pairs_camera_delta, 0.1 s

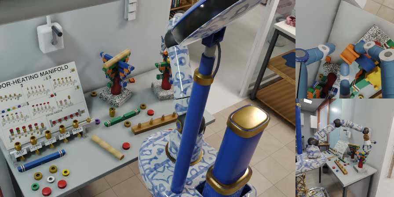R 96 -265 1854, -26 50 82, 40 84 -38, 40, tips 0 -28 147, 24 14 146, -24 14 146. Base. Camera 1964, 9 -76 -64

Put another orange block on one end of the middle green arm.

position x=-14 y=-20 z=-18 rotation rx=+0.4 ry=+0.3 rz=+0.5 grip=+1 thumb thumb_x=+0 thumb_y=+1 thumb_z=+0 index index_x=+0 index_y=+0 index_z=+0 middle middle_x=+0 middle_y=+0 middle_z=+0 | base forward=+0 left=+0 turn_left=+0.0
